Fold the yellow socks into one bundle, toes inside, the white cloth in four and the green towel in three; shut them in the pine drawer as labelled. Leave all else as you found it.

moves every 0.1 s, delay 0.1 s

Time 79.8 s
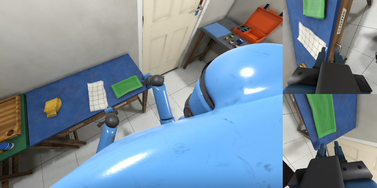C562 R502672369468577556462436566028e541654263 L437699315469577556538564433028e444653206

R501495500 L463511472
L466511483
L474509492
L486505498
hold
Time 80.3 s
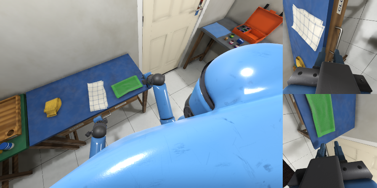C562 R502670369468577556462436566028e540654264 L421704304469577556538564433028e447651193

L500500500
R500500499
hold
hold
R500502500 L500501500
R500508500e500508500 L500507500e500508500
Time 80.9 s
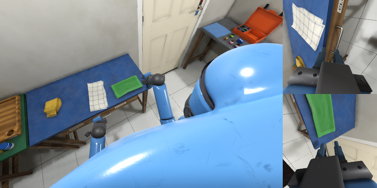C562 R502670368468577556462436566028e540654263 L421704304468577556538564433028e448651193

R500516500e500517501 L500516500e500517500
R500522500e500521500 L500522500e500521500
R500524501e500520499 L499525500e500521500
R500523500e500520499 L500524500e500520500
R500521500e500520500 L500521500e500520500
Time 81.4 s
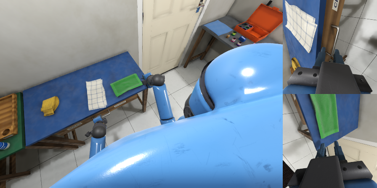C562 R502672369468577556462436567028e541654263 L420706304468577556538564433028e448651193

R500517500e500520501 L500517500e500520500
R500511500e499519503 L500511500e500519499
hold
hold
hold
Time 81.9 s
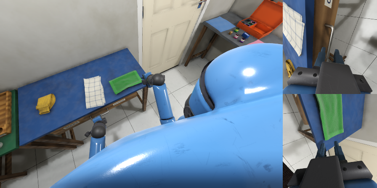C562 R502670368468577556462436566028e540654264 L420704304468577556538564433028e448651192

hold
hold
L497506504500500500508
L495512509
L494514511
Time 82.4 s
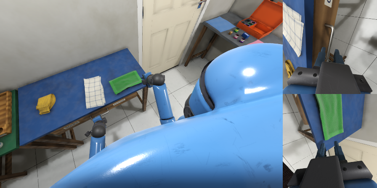C562 R502670369468577556462436566028e540654264 L420706306468577556538564433028e448651194

L494514511
L494513511
L494514510
L495513510
L495511508501499500500
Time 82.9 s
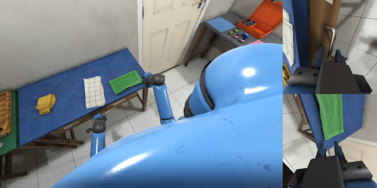C562 R502670369468577556462436566028e540654264 L416714312468577556538564433036e448653201

L497506505
L499502501500500500500
hold
hold
L500500500500500500464
hold
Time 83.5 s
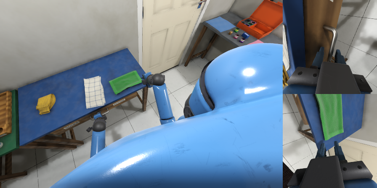C562 R502670369468577556462436566028e540654264 L415716314468576556538565434036e447653204

hold
hold
hold
hold
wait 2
L505499492
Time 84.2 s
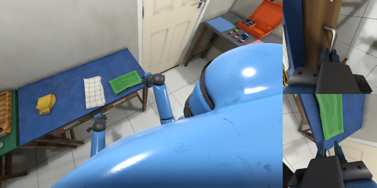C562 R502670369468577556462436566028e540654264 L415716314468577556538564434012e447653204

L511499482
L516499473499500499500
L518499468498500499500
L520499466496500498500
L520499466495500497500
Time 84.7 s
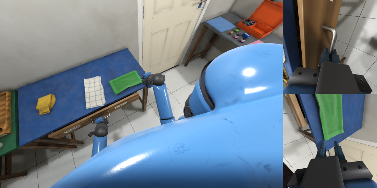C562 R502671368468577556462436567028e541654263 L421716304468577555538564433012e448651194

L521499465494500496500
L522499464492500495500
L522499463491501494500
L523499463491501494500
L523499462491500494500
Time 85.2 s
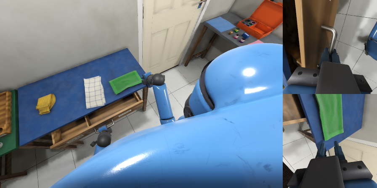C562 R502671368468577556462436567028e541654263 L431716286474585545542552426012e445647182

L523500462490500494500
L523500462490500494500
L523500463490500494500
L523500463490500494500
L522500464490500494500
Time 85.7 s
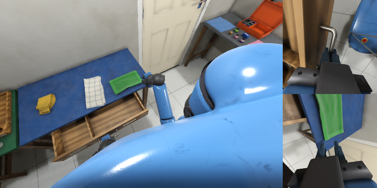C562 R502671368468577556462436567028e541654263 L442717267482594530547535419012e437643173

L519500470492500494500
L515500478494500495500
L509500487
hold
L504501497
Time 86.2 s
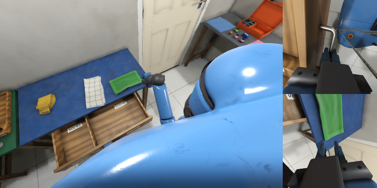C562 R502671368468577556462436566028e541654263 L449717254488597519549522416012e428640171

L504501497499500499500
hold
hold
L503501498499500499532
hold
hold
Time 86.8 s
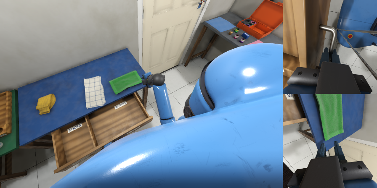C562 R502671368468577556462436566028e541654263 L449717254488598519549522415012e428640171

L502500499
hold
hold
hold
hold
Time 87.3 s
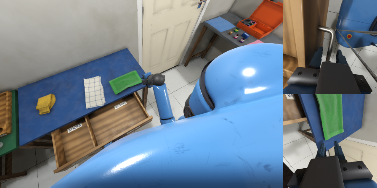C562 R502670369468577556462436566028e540654264 L449717254489598518549521415044e427640171

hold
hold
L500498500
L500489500
L500479500
L500473500
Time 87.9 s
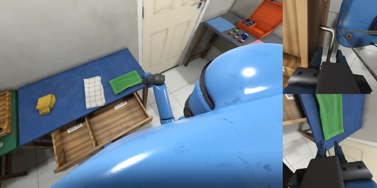C562 R502670369468577556462436566028e540654264 L449713254489598518549521415044e427640170

L499469500
L497467502501500501500
L493468506503500502500
L481472516507500504500
L470476525510500506500
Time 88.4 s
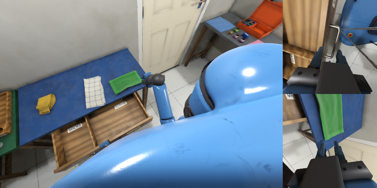C562 R502670369468577556462436566028e540654264 L447696256487597522548525416044e428638168

L465477529512500507500
L464477530513500507500
R500500500 L464475527511500506500
L464473525509499505500
L460479524506494500500
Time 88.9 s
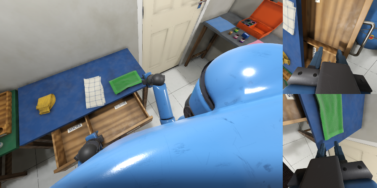C562 R502670369468577556462436566028e540654264 L427683271477588541544547424044e449640167

L456488523504489495500
L454494523504487493500
L454497523504486492500
L453498522504485491500
L454499522504485491500
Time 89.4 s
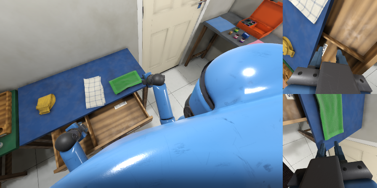C562 R502671368468577556462436567028e540654263 L403678284477587543565547440044e460650192

L455499522504485491500
L454498522504485492500
L454498522504486492500
L455498522504486491500
L455498522504485492500
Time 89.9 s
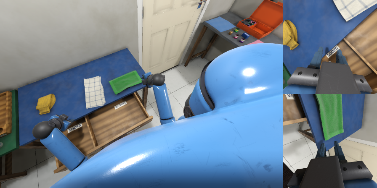C562 R502671368468577556462436566028e540654263 L377677296481587544586537465044e445654217

L455498522504485492500
L454498522504485492500
L454498522505485492500
L455498522505486491500
L455498522504486491500
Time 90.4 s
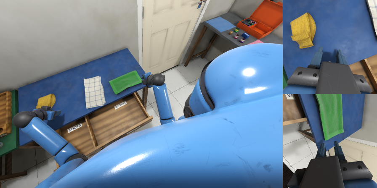C562 R502671368468577556462436566028e540654263 L351676309482587546597523494044e424650233

L455498523504485492500
L455499522504485492500
L456499521504486492500
L459498520504487493500
L468498516503490494500
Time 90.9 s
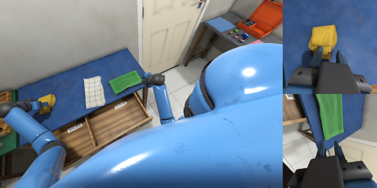C562 R502671368468577556462436566028e540654263 L326676321484586548597506522044e402637246

L478499511502493496500
L489499505501496498500
hold
L501500500
L501500500500500501500
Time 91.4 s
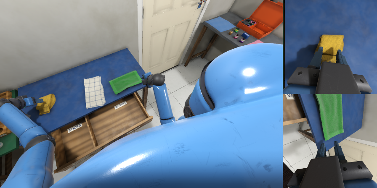C562 R502671368468577556462436566028e540654263 L318675325485586549595499531044e393628251

hold
hold
L500500500500500500540
L500500500500500500540
L500500500500500500540
L501500500500500500540
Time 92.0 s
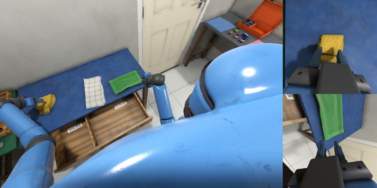C562 R502671368468577556462436566028e540654264 L318675325484586549595500531055e393629251

L501499500500500500532
hold
L500500500
hold
hold
hold
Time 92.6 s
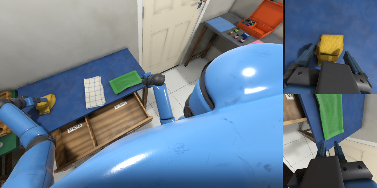C562 R502671368468577556462436566028e540654263 L318675325484586549595500531094e393629251

L500501500
L499511500
L498522500
L497528500
L498527501
L499522500
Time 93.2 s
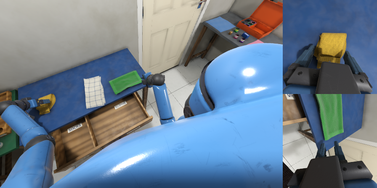C562 R502671368468577556462436566028e540654264 L317684325484586549595500531094e392628252

L500515500
L500507500
hold
hold
hold
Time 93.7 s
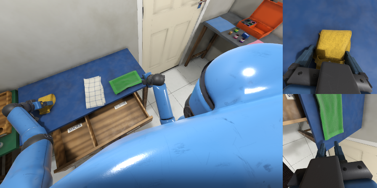C562 R502670369468576556462436566028e540654264 L317690326484586549595500531094e391627253

hold
hold
L500502499500500500490
L500502499500500500490
L500502499499500500490
hold
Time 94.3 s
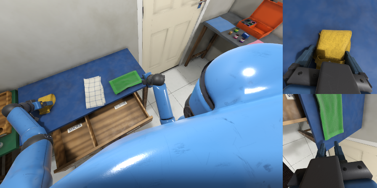C562 R502671369468577556462436566028e540654264 L317690326485586550595499531086e391627253

L501502500499500501490
L500502500500500501490
L500502499500500500490
hold
L500502500499500500490
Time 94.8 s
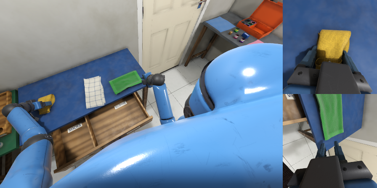C562 R502670369468577556462436566028e540654264 L317690326485586549595500531074e391627253

L500502500499500500490
L500502499500500501490
L500502499500500501490
L500502499499500500490
L500502499499500500490
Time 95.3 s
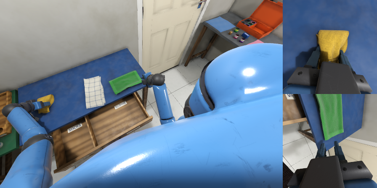C562 R502670369468577556462436566028e540654264 L317690326484586549595500530049e391627253

L500502499500500500490
L500502499500500500490
L500502499499499500490
L500502500499499500490
L500503500500500500490
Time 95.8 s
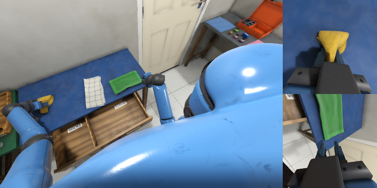C562 R502670369468577556462436566028e540654264 L317690326484586549595500531028e391627253

L500502499500500500490
L500502499499500500490
hold
hold
L500503499500500500500
hold
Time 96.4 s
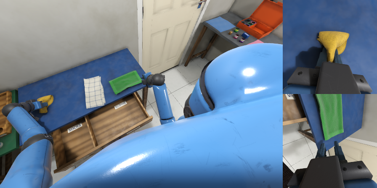C562 R502670369468577556462436566028e540654264 L317690326484586549595500531021e391627253

L500502499500500500490
hold
hold
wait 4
L501500499
L504490496
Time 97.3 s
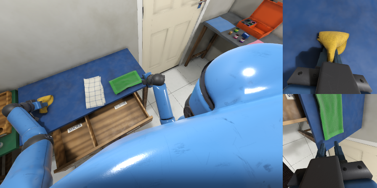C562 R502670369468577556462436566028e540654264 L317690326484586549595500531020e391627253

L509481491499500500500
L520476481498499499500
L531478472498498499500
L537486466498497499500
L539495464497497498500
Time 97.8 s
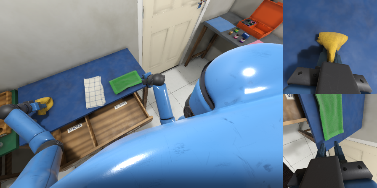C562 R502671368468577556462436567028e541654263 L326681318484587547595500533020e401637245

L540499463496497498500
L540499463496497498500
L540499463496497498500
L540499463497497498500
L540499463497497498500
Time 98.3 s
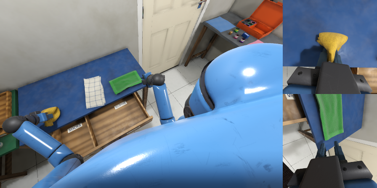C562 R502671368468577556462436566028e541654263 L347679297483590540592500538020e421649232

L540499463496496498500
L540499463496496498500
L540502464496497498500
L537513466496497497500
L531525471495497497500
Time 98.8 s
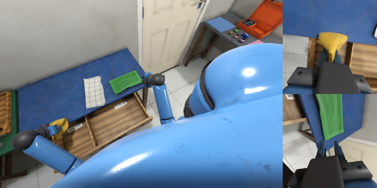C562 R502671369468577556462436566028e540654264 L369679277483593533590500544020e442654218

L519539482495498498500
L508549493495499498500
L502553499495500497500
L500551502496500498500
L498544503498500499500
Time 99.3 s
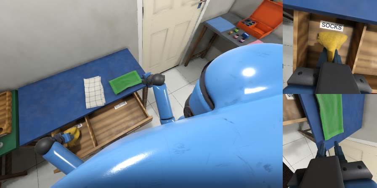C562 R502670369468577556462436566028e540654264 L379701269487596524589500547020e452653211

L498535504499500499500
L498526505
L497518505
L498508503
hold
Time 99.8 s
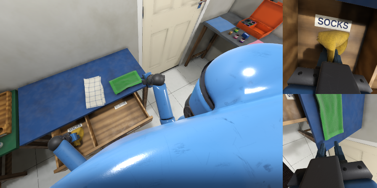C562 R502670369468577556462436566028e540654264 L377719271489597522589500546020e449654213

hold
hold
R489501499497501499524 L501502500499500500540
R477503498494502499500 L501502500499500500540
R465504498492502499500 L500501500500500500540
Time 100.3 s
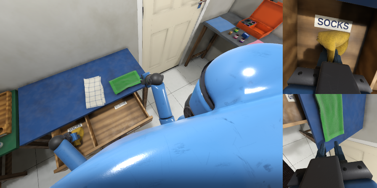C562 R499671368469578554462438569028e540654265 L377720272488597521589501546025e449654214

R457505497490502498500 L500500500500499500540
R452505496489502498500 L500500499500499500534
R451505495488502498500 L500498499
R452505495488502498500 L500488500
R452505496488503498500 L501476500501500500500
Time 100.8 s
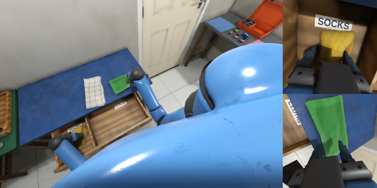C562 R474674366474589538464455581052e532653281 L377719271488597521588500547080e449654213

R451506496488503499500 L501463499502500501500
R451506495488502499500 L500453498502500501500
R451505495488502498500 L501448498503500501500
R451504496489503498500 L501448500503501501500
R452505496489503499500 L502450506502501501500
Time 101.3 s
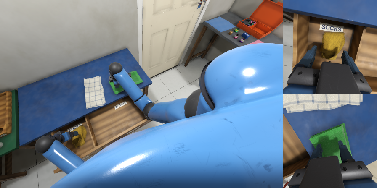C562 R446677364480596518467476591052e513646297 L378695271486596526588500547080e451654212

R452506496488502499500 L502454514501502501500
R453505496489502498500 L503469523500508500500
R456504497490502499500 L504485530499514500500
R466504497492502499500 L505496531499517500500
R477502498494501500500 L505499529499518500500
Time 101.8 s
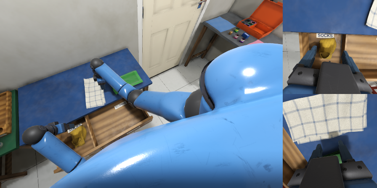C562 R421680362484599499471497596052e493631309 L380678282489595528594501533080e444654217

R489501499 L505500528499518501500
L505500527499518501500
L505500527499518500500
L504500527498517500500
L503501527498517501500
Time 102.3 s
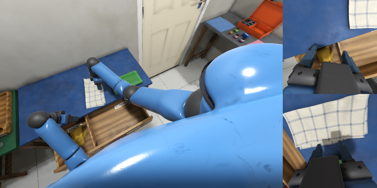C562 R417681361483598495471500596052e487625313 L382679297498596527600503499080e435653227

L503501528499518501500
L504500528499518501500
R500499500 L505500527499518500500
L505500527499517500500
L504500527499517501500
